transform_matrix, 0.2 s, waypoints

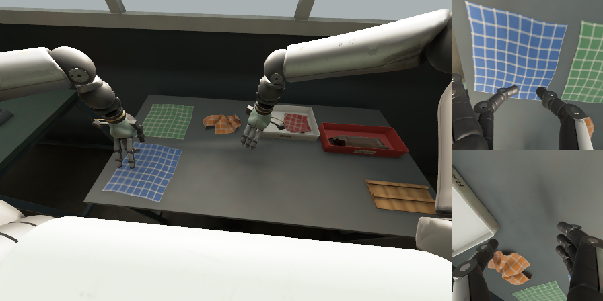R 550 -77 940, 3 6 -100, -91 42 0, 101, tips 0 -61 145, 23 58 147, 0 58 147, -23 58 147. L 451 385 955, 1 0 -100, 100 0 1, 30, tips 0 24 145, 23 -102 129, 0 -23 146, -23 -102 129. Base. Head 5 56. Camera 126 7 1443, 55 5 -83, 9 -100 0
right matrix: -0.419 -0.907 0.028 0.550 -0.905 0.420 0.063 -0.077 -0.069 0.001 -0.998 0.940; gripper: 0.101; thumb: 0.000 -0.061 0.145; index: 0.023 0.058 0.147; middle: 0.000 0.058 0.147; ring: -0.023 0.058 0.147
left matrix: 0.002 1.000 0.009 0.451 1.000 -0.002 0.000 0.385 0.000 0.009 -1.000 0.955; gripper: 0.030; thumb: 0.000 0.024 0.145; index: 0.023 -0.102 0.129; middle: 0.000 -0.023 0.146; ring: -0.023 -0.102 0.129
base: 0.000 0.000 0.000
head: 0.086 0.978

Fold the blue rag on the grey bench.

right matrix: -0.281 -0.960 0.020 0.530 -0.958 0.282 0.048 -0.060 -0.052 -0.005 -0.999 0.943; thumb: 0.000 -0.060 0.145
left matrix: 0.002 1.000 0.009 0.451 1.000 -0.002 0.000 0.386 0.000 0.009 -1.000 0.955; thumb: 0.000 0.025 0.145; ring: -0.023 -0.103 0.129
